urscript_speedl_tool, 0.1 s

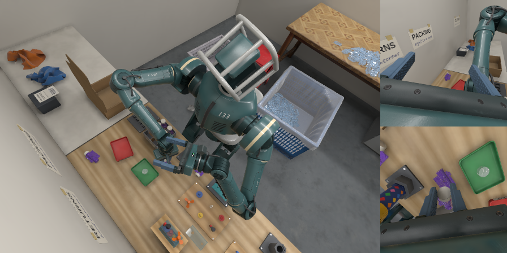R -12 980 346, 1 100 -3, -91 0 -42, 26. L -19 665 269, -95 7 30, 31 34 89, 110. Base. Camera 1098, 10 87 49, 99 -11 0

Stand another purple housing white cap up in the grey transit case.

speedl(in_tool([-0.055, -0.010, -0.019, 0.06, 0.23, -0.64]), a=5) # right
rq_move(255) # right
speedl(in_tool([0.000, 0.000, 0.000, 0.00, 0.00, 0.00]), a=5) # left
rq_move(0) # left
set_base([0.000, 0.000, 0.00])
